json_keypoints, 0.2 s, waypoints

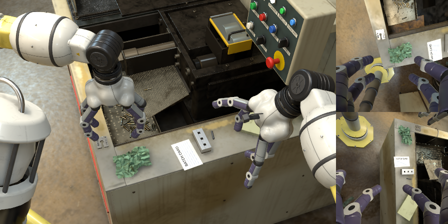R 761 -207 1047, -9 45 -89, 57 76 32, 202, tips 29 -141 224, 29 133 227, -29 46 238, -29 -46 238. L 602 172 1013, -1 1 -100, 64 -77 -1, 118, tips 29 77 235, 29 -67 235, -29 -66 235, -29 66 235. Camera -37 -477 2101, 55 37 -75, 56 -83 0
{"right": {"points": [771.3, -260.4, 1154.2, 698.0, -290.5, 1011.4, 824.0, -122.9, 1083.4], "thumb": [29.5, -140.8, 224.0], "index": [29.5, 133.2, 227.1], "middle": [-29.5, 46.3, 238.3], "ring": [-29.5, -46.3, 238.3]}, "left": {"points": [602.6, 170.4, 1133.3, 645.6, 118.6, 1012.4, 557.5, 224.5, 1014.2], "thumb": [29.5, 76.8, 234.9], "index": [29.5, -66.6, 234.8], "middle": [-29.5, -66.0, 234.8], "ring": [-29.5, 65.9, 234.7]}}

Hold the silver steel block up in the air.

{"right": {"points": [776.2, -255.6, 1115.7, 690.1, -238.1, 978.0, 857.4, -122.6, 1066.6], "thumb": [29.5, -140.9, 223.9], "index": [29.5, 133.4, 226.9], "middle": [-29.5, 39.5, 235.0], "ring": [-29.5, -39.5, 235.0]}, "left": {"points": [605.1, 168.2, 1132.3, 638.7, 130.0, 1012.1, 570.9, 207.3, 1012.5], "thumb": [29.5, 59.0, 234.9], "index": [29.5, -47.0, 230.8], "middle": [-29.5, -46.7, 229.8], "ring": [-29.5, 46.5, 229.8]}}
